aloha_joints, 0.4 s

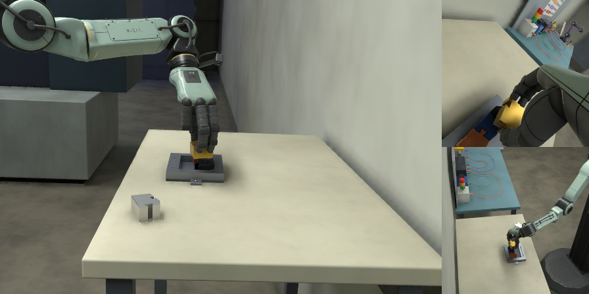R joints -17 39 56 -38 -103 100, 705 60 941, 1 -2 -100, 3 -100 2, 53, tips 19 19 149, 31 93 150, 8 91 150, -13 51 67. Torso joints 755. Camera 444 -908 1195, 29 92 -26, 96 -29 5
[-0.303, 0.676, 0.981, -0.661, -1.798, 1.742, 0.46, 0.019, 0.019, 0.149, 0.031, 0.093, 0.150, 0.008, 0.091, 0.150, -0.013, 0.051, 0.067, 0.755]

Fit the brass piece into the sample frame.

[-0.320, 0.701, 0.917, -0.620, -1.893, 1.921, 0.33, 0.021, 0.047, 0.143, 0.030, 0.078, 0.148, 0.007, 0.078, 0.147, -0.013, 0.051, 0.067, 0.755]
